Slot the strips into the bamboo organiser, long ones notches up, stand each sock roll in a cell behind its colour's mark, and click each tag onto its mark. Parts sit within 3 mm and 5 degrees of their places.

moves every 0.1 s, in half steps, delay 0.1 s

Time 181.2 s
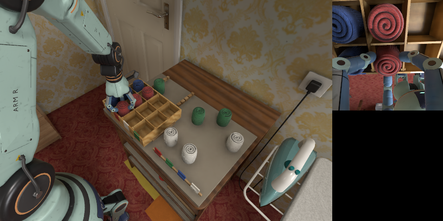C550 R456648379500600501522501402047t500468646i527516646m472516646e447517325

Rt500497500i503502500m497502500
hold
Rt500498500
Ri502501500m499500500
Rt500498500
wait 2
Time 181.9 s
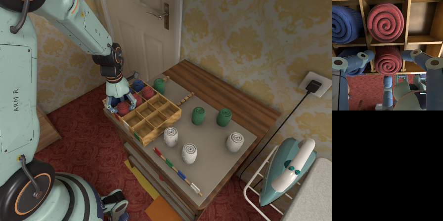C550 R456648379500600501522501403057t500463646i532518646m469518646e447517325

hold
R500484500t500498500i502501500m498501500
R502466497
R516462489m498501500
R532466481
R555474466
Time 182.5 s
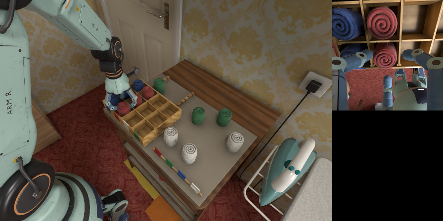C550 R459641378501600501522501403061t500461646i533519647m467519646e446514321

R574484451
R586490444
R586496444
R585500446
R588502446
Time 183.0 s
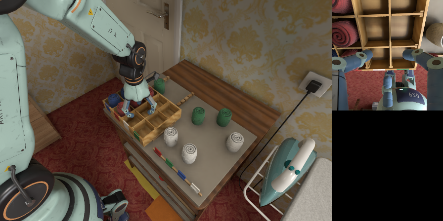C550 R480638364500600501522501402061t500461646i534519647m467519646e450511312

R587502447
R584504448
R577510450
R567514457
R547520470
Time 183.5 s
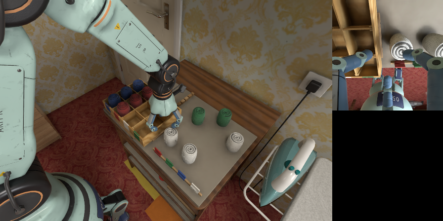C550 R503639349500600501522501403061t500461646i534519647m467519646e458513308

R526524485
R511516496
hold
hold
R500514500
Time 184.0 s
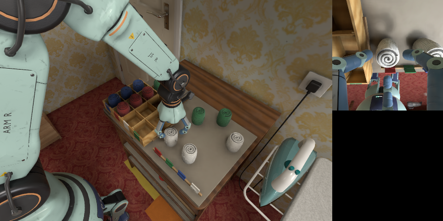C550 R508643346501600501522501403062t500461646i534519647m467519646e463515309

R500530500t500505500i496498500m504498500
R500532500
R500526500t500505500i496498500m504498500
R498516499t500504500i496498500m504498500
Rt500503499i496498499m504498499
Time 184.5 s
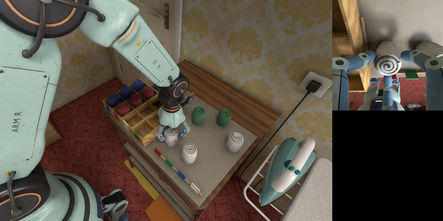C550 R508650346501600501522500403052t500466646i530517646m470517646e466518312

Rt500512496i484491494m515491494
Rt500521492i474485488m526485488
R500498500t500521492i474485487m526485487
R500484500i476486488m524486488
R499464502t500518493i478487490m522487490
R498440506t500516494i479488491m521488491
